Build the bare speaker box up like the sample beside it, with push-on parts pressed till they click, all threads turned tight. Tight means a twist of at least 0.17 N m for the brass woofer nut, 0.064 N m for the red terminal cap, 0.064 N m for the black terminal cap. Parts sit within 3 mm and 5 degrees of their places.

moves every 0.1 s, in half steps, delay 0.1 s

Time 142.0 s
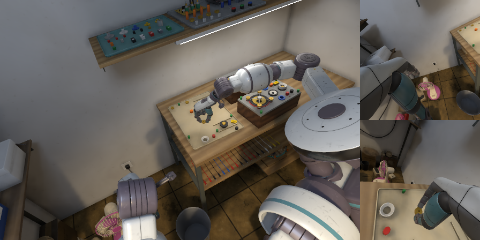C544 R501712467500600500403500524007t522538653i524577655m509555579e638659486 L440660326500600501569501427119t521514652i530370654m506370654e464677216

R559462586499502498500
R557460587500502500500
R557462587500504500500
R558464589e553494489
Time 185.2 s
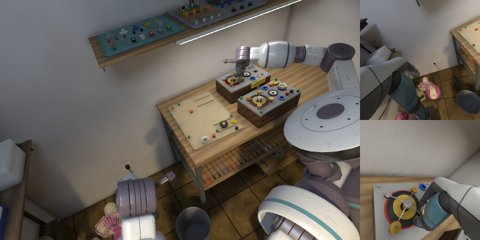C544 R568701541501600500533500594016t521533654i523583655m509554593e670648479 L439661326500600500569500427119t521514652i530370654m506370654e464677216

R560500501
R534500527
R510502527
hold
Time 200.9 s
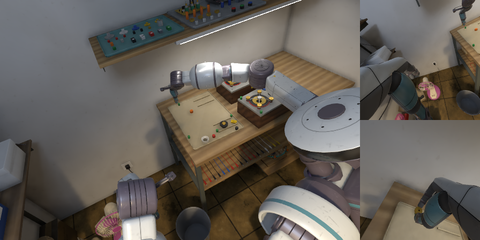C544 R460713524500600500478500597007t521540653i524579655m509556579e580651474 L440660325500600501569501427119t521514652i530370654m506370654e464677216

R593464530499518498500e573472524
R594464531499518498500e574474521
R595468530499518498500e573480519
R597470529499518498500e573484516
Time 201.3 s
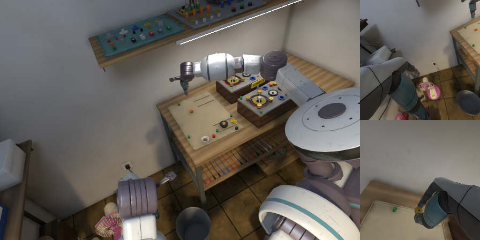C544 R479704530500600501491499600007t521540653i524579655m509556579e596645479 L440660326500600501569501427119t521514652i530370654m506370654e464678216

R597468532499518498500e574484514
R598474531499520498500e571484510
R597474532499520498500
R597478532499518498500
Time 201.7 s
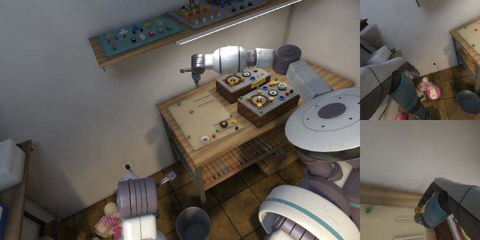C544 R499698537500600501504499600007t521540653i524579655m509556579e612642482 L440660326500600501569501427119t521514652i530370654m506370654e464677216

R597478532499518498500t502506498
R599482532499520498500e568494503
R598484531500520500500e569492500
R598484531500520500500e568494498
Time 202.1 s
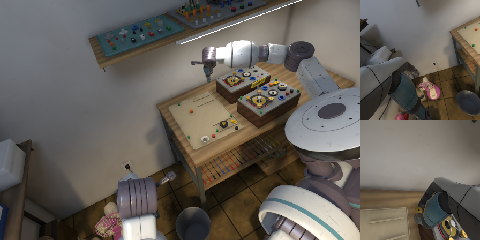C544 R520694543500600500518500598007t522540653i524579655m509556579e627641484 L440660326500600501569501427119t521514652i530370654m506370654e464678216

R595490530499518498500e565502498
R589498528499516498500e558506498
R561516520499512498500e540510498
R530528511e517508500
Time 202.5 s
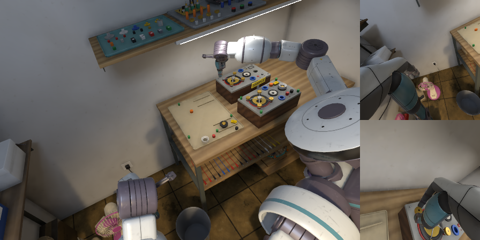C544 R540692550499600500531500595007t522540653i524579655m509556579e641641484 L440660326500600501569501427119t521514652i530370654m506370654e464677216

R507520503e506508501
Re498502501
hold
R500500500500502500500
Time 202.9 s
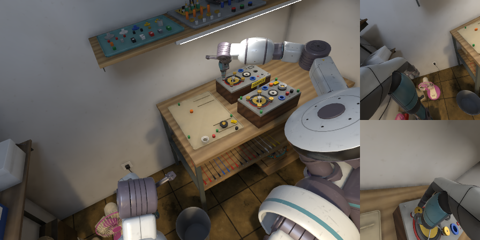C544 R544696551500600500533500594007t522540653i524579655m509556579e644643484 L440660326500600501569501427119t521514652i530370654m506370654e464677216

R501500502
R500502500t501507499i501492498
R499504498502500499500t501508498i501491497
R497508500
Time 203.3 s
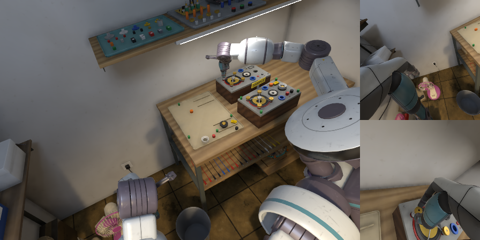C544 R544696551500600500534500594007t522540653i524579655m509556579e643643484 L440660326500600501569501427119t521514652i530370654m506370654e464677216

R497510500t501509498
R500510500
R500510500
R500512500
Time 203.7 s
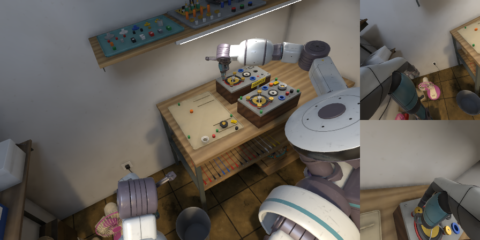C544 R544697551501600501534499594007t522540653i523578654m509556579e643643484 L440660326500600501569501427119t521514652i530370654m506370654e464677216

R500512500
R500508500
R500504500
hold
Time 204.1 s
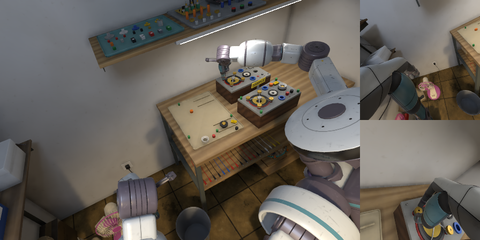C544 R544699551500600501534499594007t522540653i523578654m509556579e643644484 L440660325500600501569501427119t521514652i530370654m506370654e464677216

hold
Rt501505499i501496499
Rt500501500i500499500
Rt500499500i500501500
Rt500499500
Rt500499500i500501500
Rt500499500i500501500
Rt500496500i499504500
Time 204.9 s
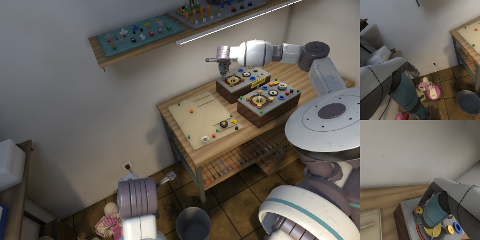C544 R544700551501600500534499594009t522538654i523579654m509556579e643644484 L440660326500600501569501427119t521514652i530370654m506370654e464677216

Ri499503500
Rt500496500m500499502
Rm500499507
R507500493m500498509
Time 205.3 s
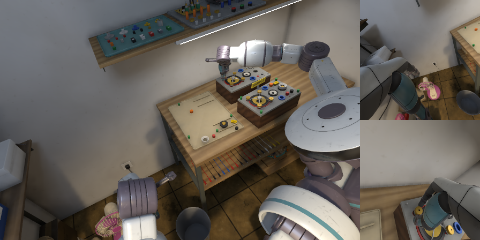C544 R544700551501600500534499594015t522534654i523583654m509555580e643644484 L440660326500600501569501427119t521514652i530370654m506370654e464677216

R518504477m500497506
R526504484m500498505
R525502514498500501500m500500503
R497500537m500500503e486494500
